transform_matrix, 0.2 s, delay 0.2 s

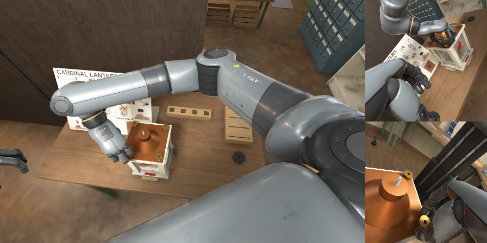R 392 64 1068, 0 0 -100, -97 -25 0, 20, tips 17 28 124, 25 64 125, 6 65 125, -13 40 66. L 385 329 1168, -1 1 -100, -50 87 1, 45, tips 17 -16 123, 26 -77 125, 6 -77 125, -13 -40 66. Base. Head -23 57. Camera 115 -27 1595, 50 -21 -84, -39 -92 0
right matrix: 0.250 -0.968 -0.002 0.392 -0.968 -0.250 0.000 0.064 -0.001 0.002 -1.000 1.068; gripper: 0.020; thumb: 0.017 0.028 0.124; index: 0.025 0.064 0.125; middle: 0.006 0.065 0.125; ring: -0.013 0.040 0.066
left matrix: -0.867 -0.499 -0.005 0.385 -0.499 0.867 0.006 0.329 0.002 0.008 -1.000 1.168; gripper: 0.045; thumb: 0.017 -0.016 0.123; index: 0.026 -0.077 0.125; middle: 0.006 -0.077 0.125; ring: -0.013 -0.040 0.066
base: 0.000 0.000 0.000
head: -0.401 1.001

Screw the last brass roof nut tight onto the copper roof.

right matrix: 0.098 -0.995 -0.002 0.392 -0.995 -0.098 -0.001 0.064 0.001 0.003 -1.000 1.066; gripper: 0.003; thumb: 0.018 0.038 0.121; index: 0.025 0.057 0.123; middle: 0.006 0.060 0.123; ring: -0.013 0.040 0.064
left index: 0.027 -0.077 0.125
